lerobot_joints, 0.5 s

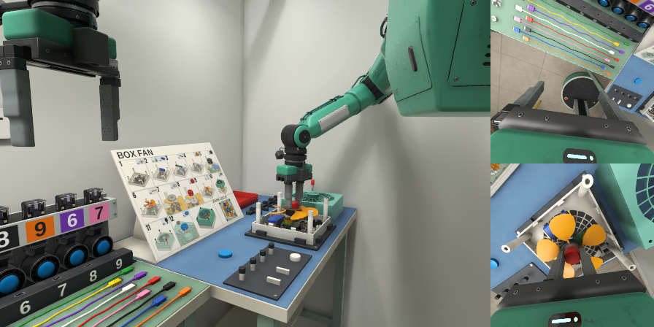R joints 17 79 -56 122 58 -65 84, 352 -408 92, 0 0 -100, -61 -79 0, 31. L joints 67 48 -64 113 79 -103 61, 529 228 322, 0 0 -100, 0 -100 0, 110. Torso joints 792. Base. Camera 228 511 336, 29 -95 -13, -96 -30 1
{"right_j1.pos": 17.2, "right_j2.pos": 78.8, "right_j3.pos": -56.0, "right_j4.pos": 122.4, "right_j5.pos": 57.7, "right_j6.pos": -65.0, "right_j7.pos": 84.2, "right_grip.pos": 28, "left_j1.pos": 67.1, "left_j2.pos": 47.9, "left_j3.pos": -64.4, "left_j4.pos": 113.4, "left_j5.pos": 79.0, "left_j6.pos": -103.3, "left_j7.pos": 60.8, "left_grip.pos": 100, "t1.pos": 792.1, "forward.pos": 0.0, "left.pos": 0.0, "turn_left.pos": 0.0}

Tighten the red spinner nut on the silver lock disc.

{"right_j1.pos": 14.7, "right_j2.pos": 78.3, "right_j3.pos": -53.3, "right_j4.pos": 122.3, "right_j5.pos": 57.4, "right_j6.pos": -65.6, "right_j7.pos": 147.6, "right_grip.pos": 0, "left_j1.pos": 67.1, "left_j2.pos": 47.9, "left_j3.pos": -64.4, "left_j4.pos": 113.4, "left_j5.pos": 79.0, "left_j6.pos": -103.3, "left_j7.pos": 60.8, "left_grip.pos": 100, "t1.pos": 792.2, "forward.pos": 0.0, "left.pos": 0.0, "turn_left.pos": 0.0}
